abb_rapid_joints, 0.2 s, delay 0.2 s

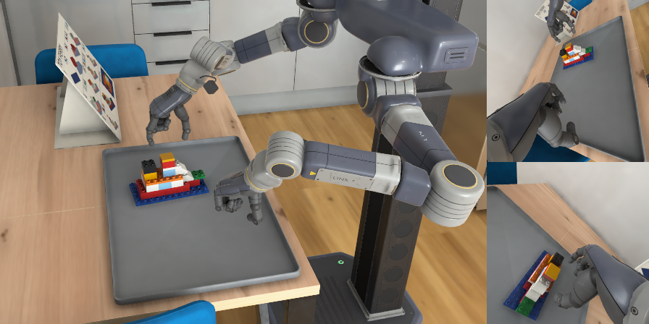R joints 25 65 -69 101 36 -91 52, 522 -50 145, 0 0 -100, 99 14 0, 48, tips 15 4 123, 15 90 124, 6 44 74, -10 40 66, -21 39 59. L joints 85 80 -84 105 104 -68 -39, 418 292 141, 0 0 -100, -58 82 0, 26, tips 16 -19 106, 16 -75 107, 7 -43 74, -10 -40 66, -21 -40 59. Torso joints 498. Base. Camera 663 1242 907, -21 -81 -54, -97 24 2
T_ROB_R: MoveAbsJ [24.8,65.4,-69.1,100.7,36.5,-91.5,51.5], vmax, fine, tool0;
T_ROB_R: g_MoveTo 48.1;
T_ROB_R: Set_thumb [15.0,3.6,123.3];
T_ROB_R: Set_index [14.9,89.6,124.3];
T_ROB_R: Set_middle [6.3,43.9,73.8];
T_ROB_R: Set_ring [-9.5,40.0,65.7];
T_ROB_R: Set_little [-21.1,38.6,58.8];
T_ROB_L: MoveAbsJ [84.7,79.7,-84.0,104.7,103.7,-68.2,-38.8], vmax, fine, tool0;
T_ROB_L: g_MoveTo 25.6;
T_ROB_L: Set_thumb [15.9,-18.6,106.5];
T_ROB_L: Set_index [16.3,-75.2,107.3];
T_ROB_L: Set_middle [6.6,-43.2,73.6];
T_ROB_L: Set_ring [-9.8,-40.3,66.0];
T_ROB_L: Set_little [-21.1,-39.5,59.4];
Set_torso [498.5];
Set_base [0.0,0.0,0.0];

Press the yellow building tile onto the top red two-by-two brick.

T_ROB_R: MoveAbsJ [44.9,60.8,-68.5,110.3,48.7,-85.2,27.1], vmax, fine, tool0;
T_ROB_R: g_MoveTo 47.8;
T_ROB_R: Set_thumb [14.4,4.0,123.2];
T_ROB_R: Set_index [15.1,90.2,124.1];
T_ROB_R: Set_middle [6.3,43.9,74.0];
T_ROB_R: Set_ring [-9.6,39.9,65.8];
T_ROB_R: Set_little [-20.6,38.7,58.5];
T_ROB_L: MoveAbsJ [84.7,79.6,-84.1,104.6,103.6,-68.1,-38.8], vmax, fine, tool0;
T_ROB_L: g_MoveTo 25.3;
T_ROB_L: Set_thumb [15.8,-18.6,106.5];
T_ROB_L: Set_index [16.2,-75.1,106.8];
T_ROB_L: Set_middle [6.6,-43.5,73.0];
T_ROB_L: Set_ring [-9.8,-40.5,65.8];
T_ROB_L: Set_little [-21.7,-39.5,59.6];
